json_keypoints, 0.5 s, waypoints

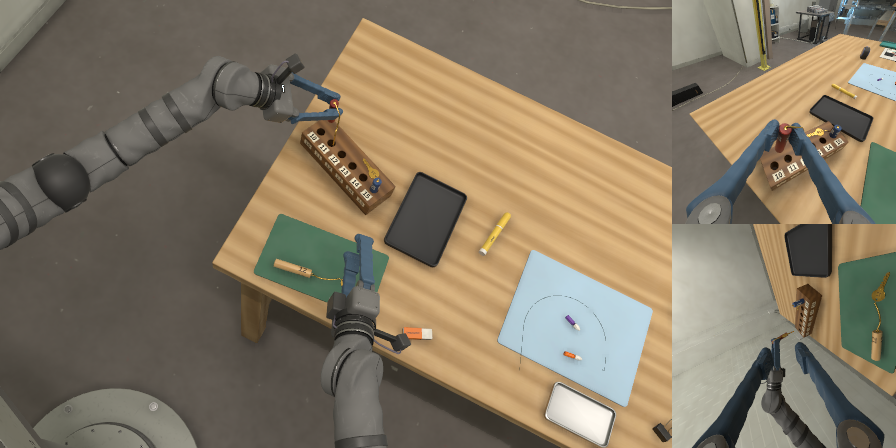R 675 -121 231, 72 60 -36, -41 -5 -91, 36. L 875 147 185, 75 -44 -49, -56 -82 -13, 16. Camera 270 -279 1286, 36 19 -91, 72 -68 14
{"right": {"points": [589.1, -192.9, 273.5, 686.7, -119.9, 256.3, 664.2, -122.9, 205.6]}, "left": {"points": [785.1, 199.6, 244.5, 865.2, 132.4, 182.9, 885.4, 162.0, 187.6]}}

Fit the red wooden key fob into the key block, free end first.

{"right": {"points": [588.9, -192.9, 273.4, 686.6, -119.8, 256.2, 664.1, -122.8, 205.5]}, "left": {"points": [786.9, 211.4, 198.3, 873.7, 159.9, 132.7, 882.2, 178.0, 132.8]}}
